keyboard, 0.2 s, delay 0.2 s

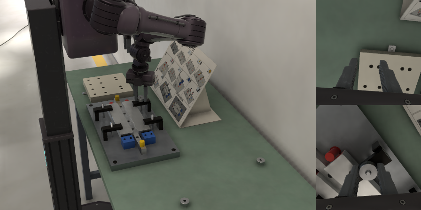R -71 872 1552, 0 100 0, 97 0 -25, 29. L -146 796 1905, 1 100 0, 33 0 -94, 36. Base. Camera 963, 0 50 86, 100 0 0

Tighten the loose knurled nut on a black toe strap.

R> z15
